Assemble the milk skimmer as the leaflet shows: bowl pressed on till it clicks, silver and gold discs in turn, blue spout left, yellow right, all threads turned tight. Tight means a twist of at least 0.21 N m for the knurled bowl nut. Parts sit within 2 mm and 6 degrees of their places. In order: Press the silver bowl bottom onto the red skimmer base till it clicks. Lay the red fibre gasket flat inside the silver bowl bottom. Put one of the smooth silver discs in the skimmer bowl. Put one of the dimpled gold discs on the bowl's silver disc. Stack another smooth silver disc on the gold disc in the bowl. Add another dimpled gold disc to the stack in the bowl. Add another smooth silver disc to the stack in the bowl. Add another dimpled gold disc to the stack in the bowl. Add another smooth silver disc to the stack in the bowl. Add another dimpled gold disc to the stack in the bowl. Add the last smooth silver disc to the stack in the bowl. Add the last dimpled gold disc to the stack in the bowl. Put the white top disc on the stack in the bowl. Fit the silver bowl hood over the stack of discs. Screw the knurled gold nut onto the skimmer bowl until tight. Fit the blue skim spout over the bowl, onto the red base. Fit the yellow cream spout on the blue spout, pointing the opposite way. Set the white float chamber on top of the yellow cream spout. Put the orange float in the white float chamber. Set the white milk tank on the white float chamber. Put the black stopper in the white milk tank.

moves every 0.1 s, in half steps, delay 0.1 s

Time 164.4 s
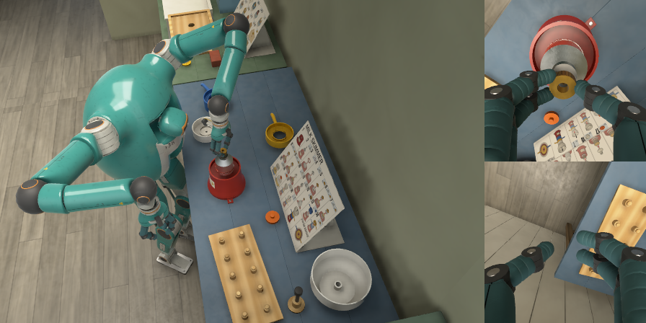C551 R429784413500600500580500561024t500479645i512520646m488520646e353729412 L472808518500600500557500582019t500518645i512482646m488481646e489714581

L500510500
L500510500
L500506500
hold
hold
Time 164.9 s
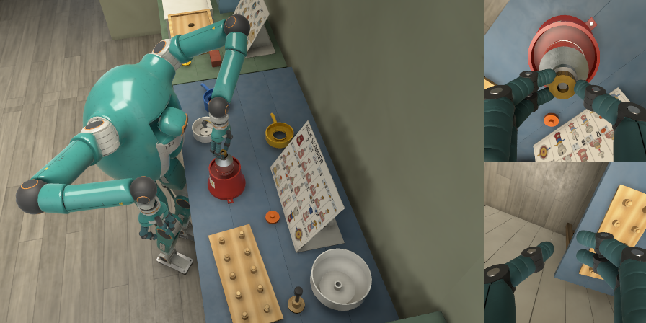C551 R429784413500600500580500561024t500479645i512520646m488520646e353729412 L472810518500600500557500582019t500518645i512482646m488481646e490715580

hold
L502500500500544500500
L502502500500586500500e508514506
L502500498500602500500
L500500498500604498500
L500500498498604500500
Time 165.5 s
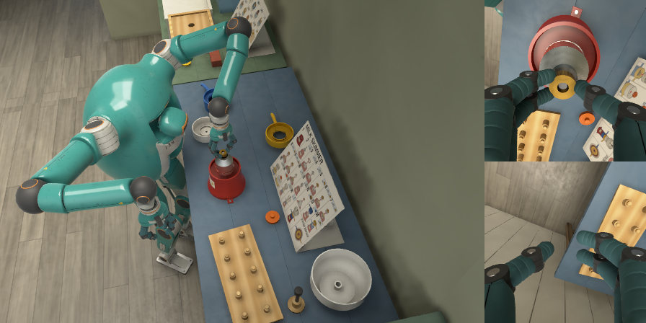C551 R429784413500600500580500561024t500479645i512520646m488520646e353729412 L472810518500600500593500536019t500518645i512482646m488481646e491718581

L500500498500604500500
L500500498500604500500
L498500498500604500500e508514502
L498500500498606500500
L498500500500606498500
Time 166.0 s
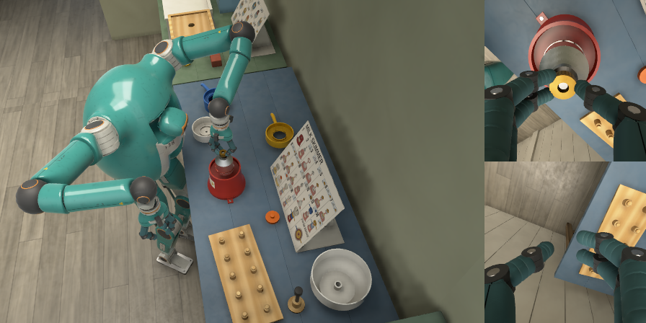C551 R429785413500600500580500561024t500479645i512520646m488520646e353729412 L472810517500600500582500443019t500518645i512482646m488481646e494724582

L498500500500604498500
L498500500500604500500
L496500500500604500500e504512504
L496500500500604500500
L496500502500604500500
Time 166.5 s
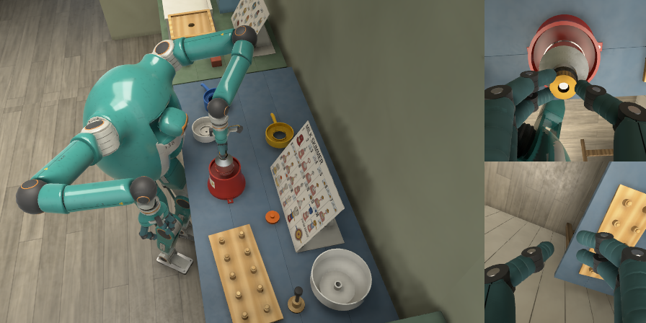C551 R429784413500600500580500561024t500479645i512520646m488520646e353729412 L472810517500600500499500400019t500518645i512483646m488481646e496728583

L498500502500604500500
L498500502500604500500e504510504
L498500502500606500500
L498500504500604500500
L498500504500604502500
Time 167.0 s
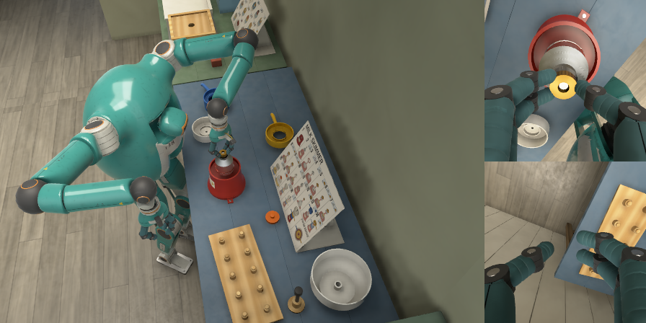C551 R429784413500600500580500561024t500479645i512520646m488520646e353729412 L472810517500600500416500445019t500518645i512483646m488481646e497732584

L498500504500604500500e504510504
L498500504500604500500
L500500504500604500500
L500500504500604500500
L500500504500604500500e502508504
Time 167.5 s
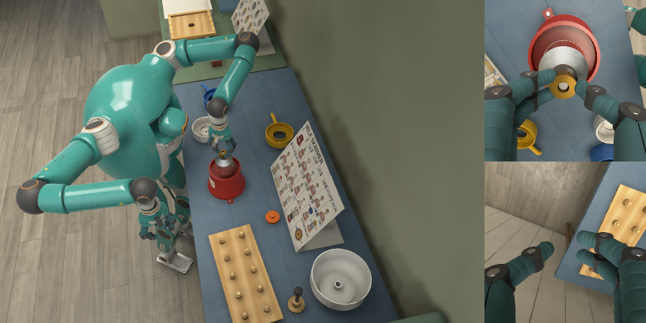C551 R429784413500600500580500561024t500479645i512520646m488520646e353729412 L471810518500600500407500538019t500518645i512483646m488481646e499736585

L500498504500606500500
L502498502500606500500
L502500502500604500500
L502500502500604500500e502506502
L502498502500598500500t500491497i500508497m500507498
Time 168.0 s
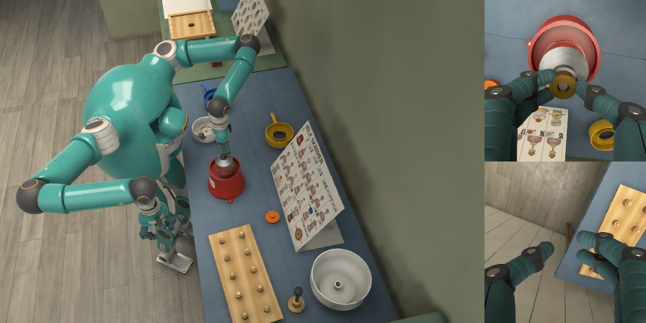C551 R429784413500600500580500561024t500479645i512520646m488520646e353729412 L472810518500600500480500598019t500518645i512482647m488481646e499739586

L500498500500560500500t500497499i500503499m500502499
L500498500500522500500t500501500i500499500m500499500
Lt500502500i500498500m500498500
L500498500500498500500t500503500i500497500m500497500
L500498500500484500500t500504500i500497500m500497500
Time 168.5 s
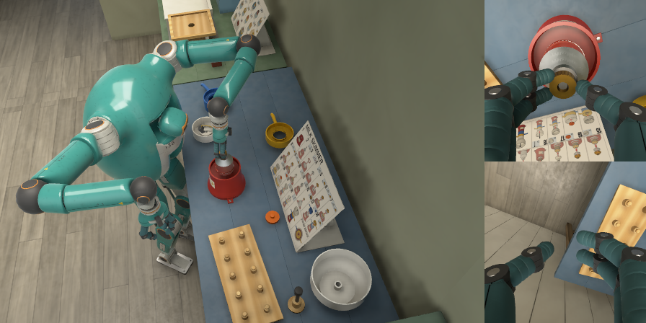C551 R429784413500600500580500561024t500479645i512520646m488520646e353729412 L472810518500600500517500599023t500520645i512481647m488479647e500740586

L500500500500464500500i500497500m500497500
L498500500500434500500i500497500m500499500
L498500500500406500500t500501500e496486498
L498500500500394502500t500501500
L500500500500392502500t500501500
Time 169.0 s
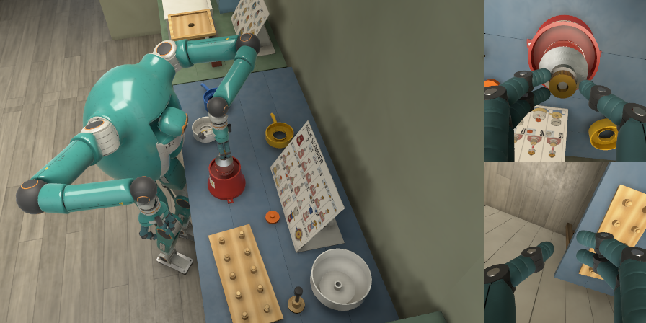C551 R429784413500600500580500561024t500479645i512520646m488520646e353729412 L472809518500600500461500592031t500524645i512476647m488476647e499739586

L500502498502390500500e498488494
L500500498502390500500
L498498498500392500500
L498498498500392500500e496484498
L500500498500390500500
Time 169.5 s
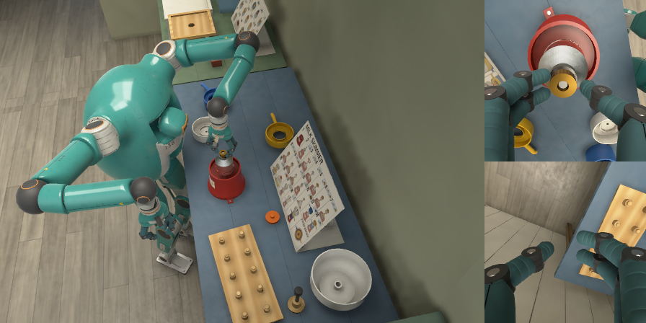C551 R429784413500600500580500561024t500479645i512520646m488520646e353729412 L471809518500600500401500515032t500525645i512476647m488476647e499736585

L502500498500390500500
L502500498500392500500e496484496
L502500498500392500500
L500500500502390500500
L500500500500390500500e494484496
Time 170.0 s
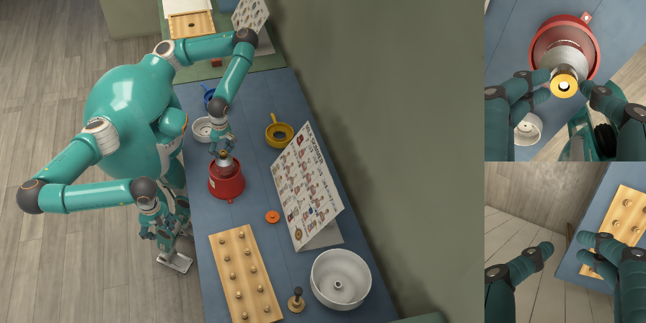C551 R429784413500600500580500561024t500479645i512520646m488520646e353729412 L472810517500600500435500424032t500525645i512476647m488476647e497732584

L502500500500392500500
L502500500500392500500
L502500500500390500500e494482496
L502500500500390500500
L502500500500392500500
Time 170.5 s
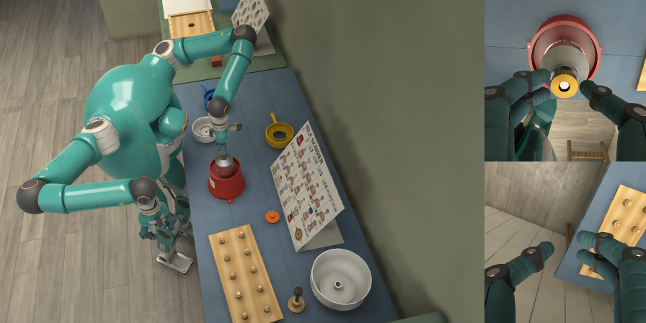C551 R429784413500600500580500561024t500479645i512520646m488520646e353729412 L472810517500600500521500402032t500525645i512476647m488476647e496727583

L502498502500392500500e490480496
L502500502500390502500
L500500502500390502500
L500502502502392500500e490478494
L500500500500392500500
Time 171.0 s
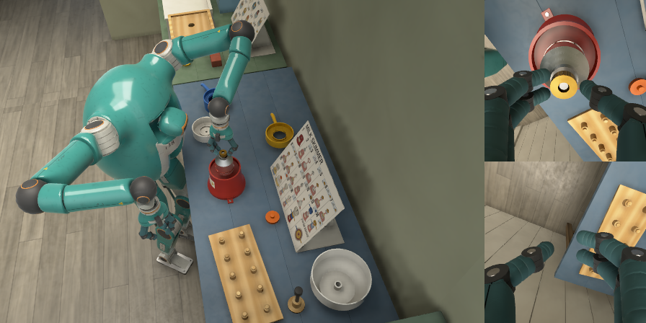C551 R429784413500600500580500561024t500479645i512520646m488520646e353729412 L472810518500600500597500477032t500525645i512476647m488476647e494723583

L500498502500392500500
L500500504500390500500
L500500502500390500500e486472490
L498500500500398500500
L498500500500436500500
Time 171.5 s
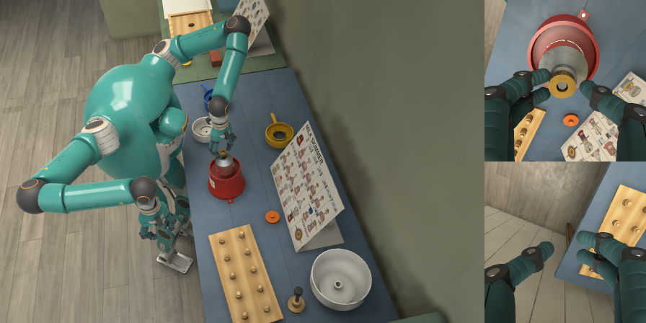C551 R429785413500600500580500561024t500479645i512520646m488520646e353729412 L472810518500600500571500570032t500525645i512476647m488476647e491716581

L500498500500478500500
hold
hold
L500504500t500496500i500505500m500504500
L500508498i500506500m500505500
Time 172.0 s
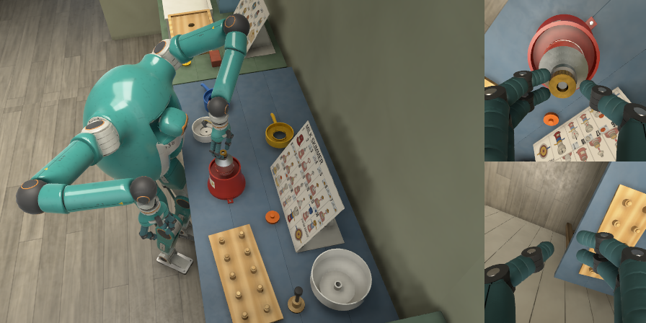C551 R429784413500600500580500561024t500479645i512520646m488520646e353729412 L472810518500600500557500582031t500525645i512476647m488476647e490714580

L500508500t500496500m500505500
L500504500500506500500t500496500m500505500
L500502500500542500500t500501500i500500499m500505500
L502500500500582500500t500496499i500505498m500503499
L502500500500600500500t500492497i500509497m500505498
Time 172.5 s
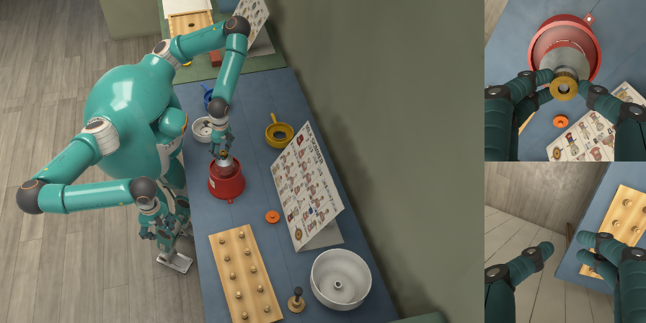C551 R428784413500600500580500561024t500479645i512520646m488520646e353729412 L472811518500600500573500568023t500521646i512480647m488482647e490716580

L500500500500604500500t500488496i500511497m500508497
L500500500500606500500t500489496i500511497m500509497
L500500500500604500500t500488496i500511497m500510497e506516504
L500500500500604500500
L500500500500606500500
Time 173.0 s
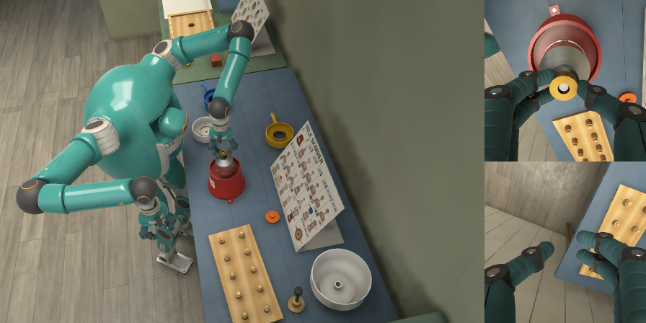C551 R429784413500600500580500561024t500479645i512520646m488520646e353729412 L472811517500600500598500478019t500519645i512482646m488483647e494722581

L500500500500604500500
L498500500500604500500
L498500500498604500500e506512502
L498500500498604500500
L498498500500604500500
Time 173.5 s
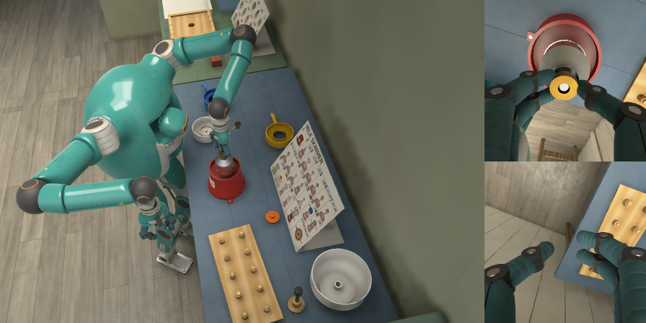C551 R429785413500600500580500561024t500479645i512520646m488520646e353729412 L472811517500600500537500407019t500519645i512482646m488483647e496727582

L498498500500604500500
L498500500498604500500e502512504
L498500500498604500500
L498500500500606500500
L498500500500606500500
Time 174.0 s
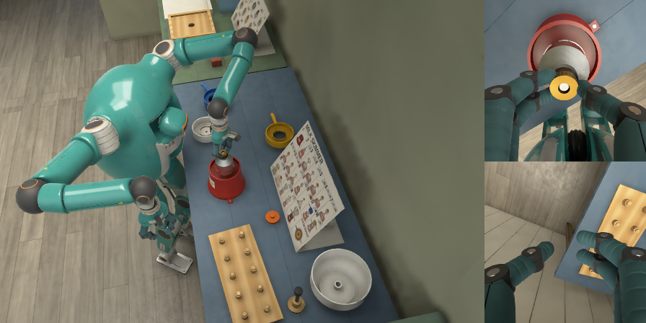C551 R428784413500600500580500561024t500479645i512520646m488520646e353729412 L472811517500600500444500417019t500519645i512482647m488483647e497731583

L498498500498604500500
L498498500498604500500e504508504
L498498502500604500500
L498498502500604500500
L498498500500604500500
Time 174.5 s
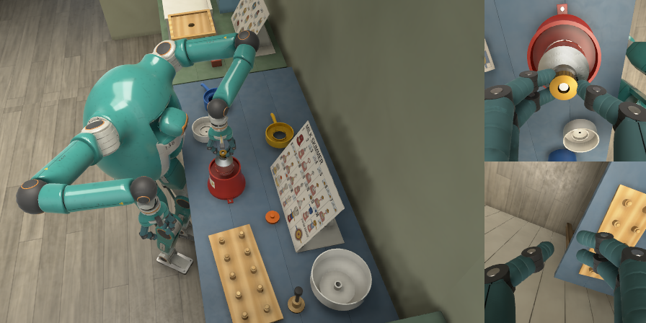C551 R429784413500600500580500561024t500479645i512520646m488520646e353729412 L472811518500600500400500500019t500519645i512482647m488483647e498734584

L498498502500604500500e502506502
L498498502500604500500
L498498500500606500500
L500498500500606500500
L500498502500604500500e500506504
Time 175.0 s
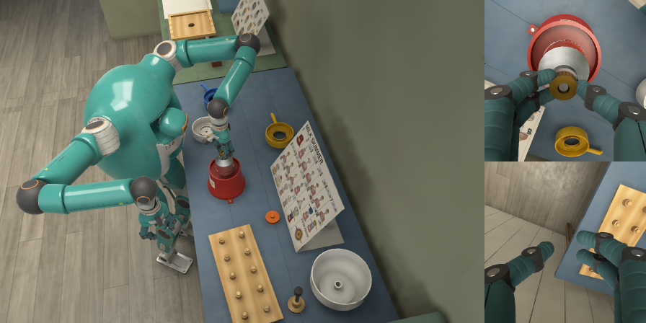C551 R429784413500600500580500561024t500479645i512520646m488520646e353729412 L472811518500600500444500583019t500519645i512482647m488483647e499738585

L498498500500604500500
L498498500500596500500t500492497i500508497m500507497
L498498500500562502500t500497499i500503499m500502499
L498496500t500501500i500499500m500499500
Lt500502500i500498500m500498500
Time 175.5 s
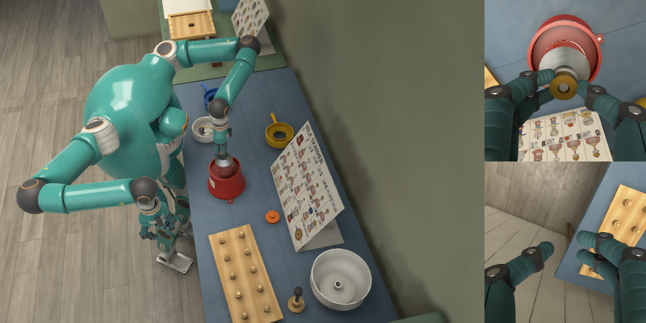C551 R429784413500600500580500561024t500479645i512520646m488520646e353729412 L472811518500600500516500599021t500519645i512481647m488482647e500740586

L498498502500496500500t500503500i500497500m500497500
L498500502500484500500t500504500i500495500m500496500
L500500500500466500500t500504500m500495500
L500500500500434500500t500502500m500496499e498488496
L498500500502406500500t500501500m500498500
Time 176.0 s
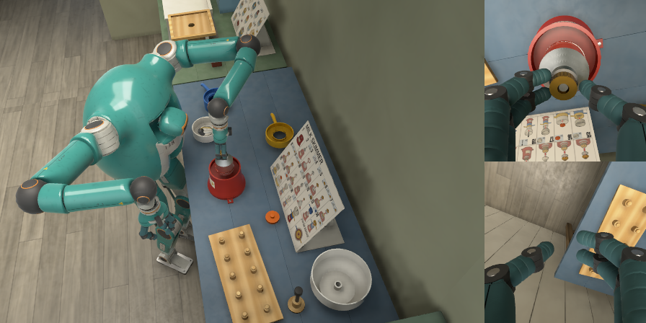C551 R429784413500600500580500561024t500479645i512520646m488520646e353729412 L472811518500600500498500600031t500524646i512476647m488476647e500740586

L498500500502394500500m500500499
L500498498500392500500m500501500
L500500498500390500500e496484498
L500500500500390500500
L498500498500390500500
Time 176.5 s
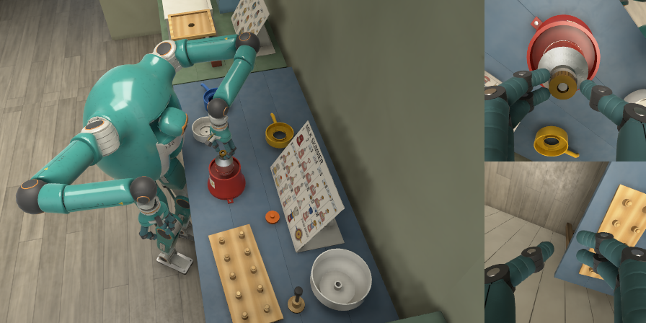C551 R429784413500600500580500561024t500479645i512520646m488520646e353729412 L471811518500600500415500553032t500525646i512476647m488476647e499737585

L498500498500392500500
L500500498500392500500e496484496
L502500498500390500500
L502500498500390500500
L502500500502392500500e494484496
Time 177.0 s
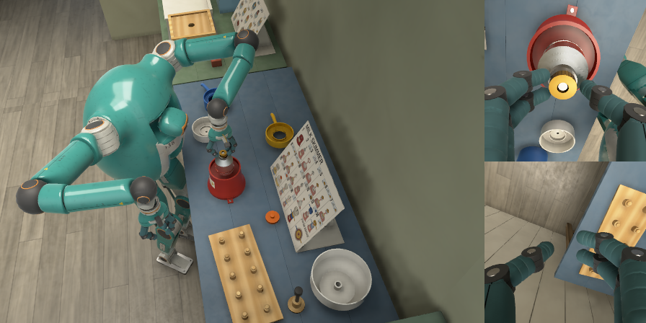C551 R429784413500600500580500561024t500479645i512520646m488520646e353729412 L471811517500600500406500465032t500525646i512476647m488476647e498733584

L500498500500392500500
L500498498500390500500
L502502500500390502500e496486496
L502500500500392500500
L502500500500392500500
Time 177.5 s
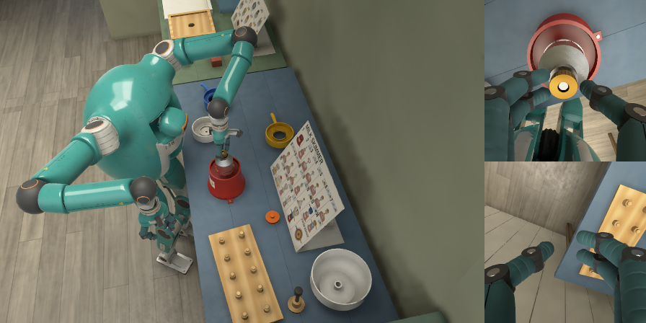C551 R429785413500600500580500561024t500479645i512520646m488520646e353729412 L472811517500600500491500400032t500525646i512476647m488476647e497729583

L502498500500390500500
L502500502502390500500e492480496
L502500502502392500500
L502500500500392500500
L500500500500390500500e492480496
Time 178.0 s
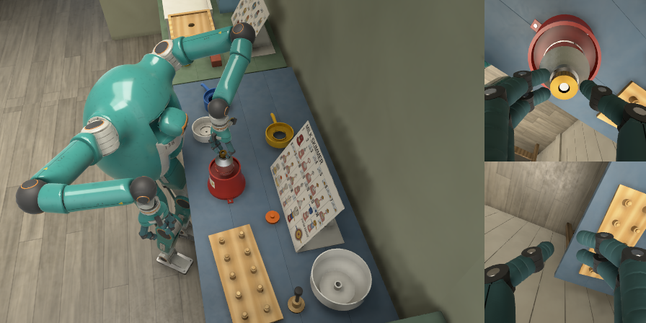C551 R429784413500600500580500561024t500479645i512520646m488520646e353729412 L472810517500600500573500432032t500525646i512476647m488476647e495725582

L500500502500390500500
L500500502500392500500
L500500502500392500500e488476494
L500500502500390500500
L500500502500390500500
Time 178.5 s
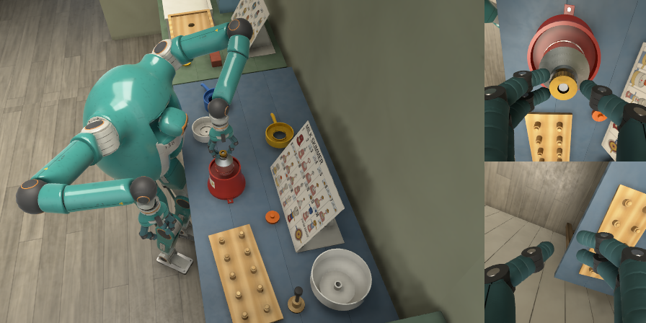C551 R429784413500600500580500561024t500479645i512520646m488520646e353729412 L472811518500600500593500537032t500525646i512476647m488476647e492719581

L500500502500398500500
L500500502500436500500
hold
L500500500500496502500
hold
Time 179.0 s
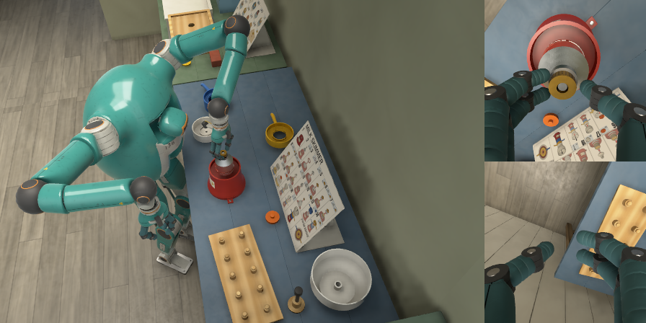C551 R429784413500600500580500561024t500479645i512520646m488520646e353729412 L472811518500600500557500582032t500525646i512476647m488476647e490715580

hold
Lt500496500i500505500m500504500
L498502498t500495500i500506500m500505500
Lt500495500i500506500m500505500
L500502500500508500500t500495500i500506500m500505500
L500500500500544500500t500500499i500501500m500505500
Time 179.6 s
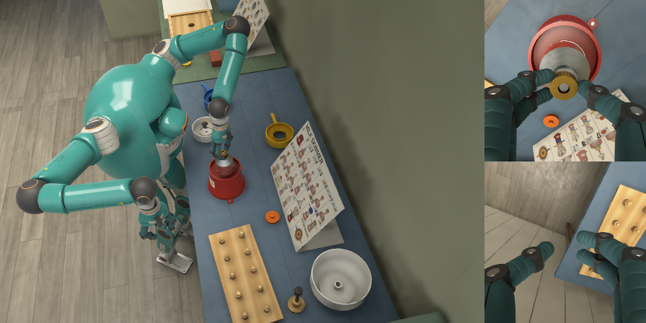C551 R429784413500600500580500561024t500479645i512520646m488520646e353729412 L472811518500600500556500583024t500521646i512480647m488480647e490716579

L500500500500582498500t500497499i500503499m500502500e508512504
L502500498500600498500t500492497i500508497m500504498
L500500500500604500500t500489497i500509497m500505498
L500500500500604500500t500491497m500506497
L500500498500604500500t500491497
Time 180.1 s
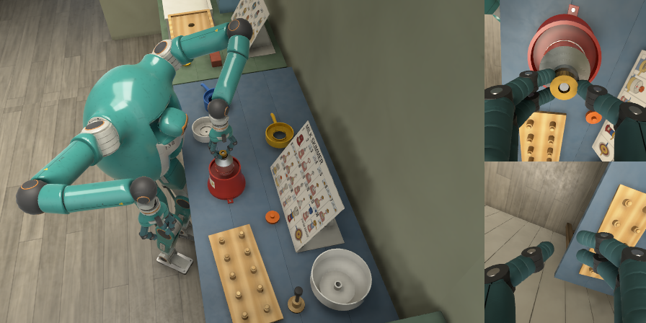C551 R429785413500600500580500561024t500479645i512520646m488520646e353729412 L472811517500600500593500536021t500520645i512482647m488482647e493720581

L500500498500604500500t500490497i500509497m500507498e506516504
L498500498500606500500m500507498
L498498498500606500500t500489496i500510496m500508497
L498500498500604500500
L498500498498604500500t500488495i500511496m500509497e506514504
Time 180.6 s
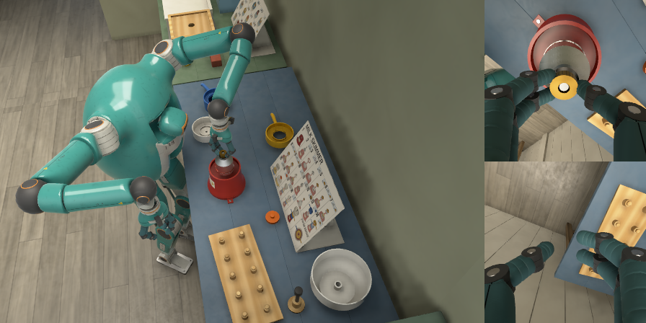C551 R429784413500600500580500561024t500479645i512520646m488520646e353729412 L472811517500600500576500435020t500519645i512482647m488482646e495725582

L498498500498604500500
L498498500500604500500
L498498500500604500500
L496498500500604500500
L496498500500604500500e504508500
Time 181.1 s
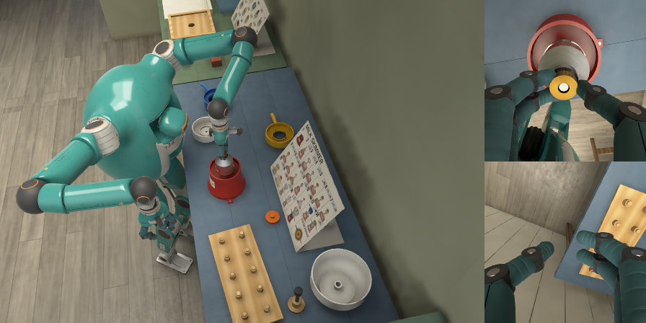C551 R429784413500600500580500561024t500479645i512520646m488520646e353729412 L472811517500600500489500401019t500519645i512482647m488482646e497730583

L496498500500604500500
L498498500500606500500
L498498500500606500500
L498498500498604500500e502510504
L498498500498604500500
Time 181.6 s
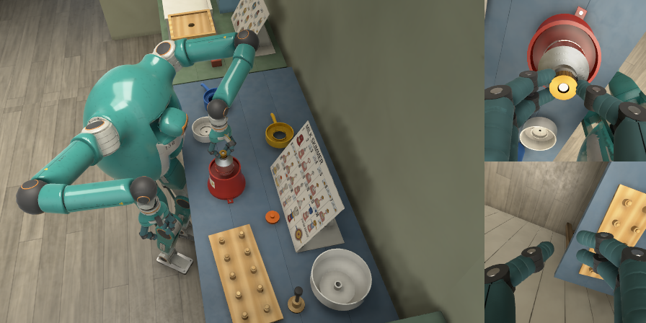C551 R429784413500600500580500561024t500479645i512520646m488520646e353729412 L471811517500600500411500454019t500518645i512482647m488482646e498734584

L498498500500604500500
L498498500500604500500
L498498500500604500500e502508504
L498498500500604500500
L498498500500606500500
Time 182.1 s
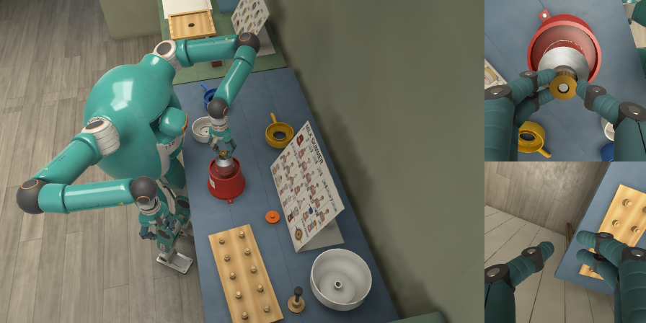C551 R429784413500600500580500561024t500479645i512520646m488520646e353729412 L472811518500600500407500538019t500518645i512482647m488482646e499737585

L498498500500606502500
L498498500500604502500e502506502
L498498500500604500500
L498498500498598500500t500491497i500509497m500508497
L498496500500562500500t500497499i500503499m500503499
